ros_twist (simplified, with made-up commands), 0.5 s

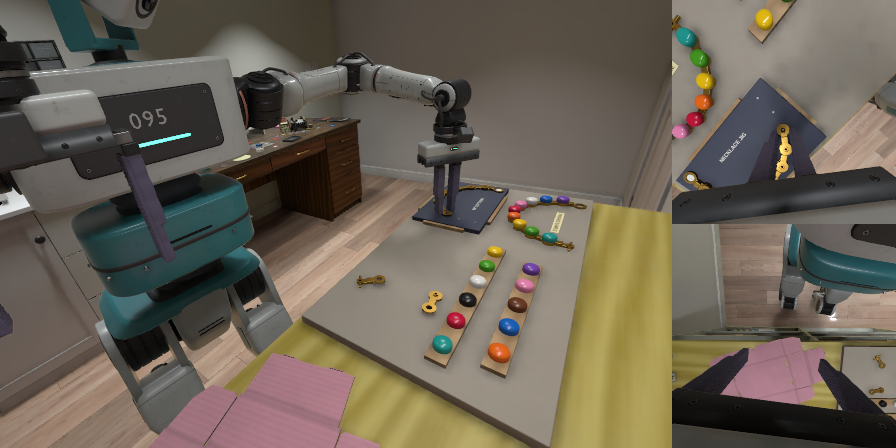R 305 -139 1053, 0 0 -100, 0 100 0, 128. L 317 538 865, 0 0 -100, -53 -85 0, 20. Base. Camera 666 -126 1221, -67 58 -47, 69 71 -10

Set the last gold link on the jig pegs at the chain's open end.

right_twist: {linear: {x: 0.000, y: 0.000, z: 0.000}, angular: {x: 0.00, y: 0.00, z: 0.00}}
right_gripper: {position: 0.128}
left_twist: {linear: {x: 0.003, y: -0.006, z: 0.051}, angular: {x: 0.00, y: 0.00, z: 0.04}}
left_gripper: {position: 0.020}
cmd_vel: {linear: {x: 0.000, y: 0.000}, angular: {z: 0.000}}
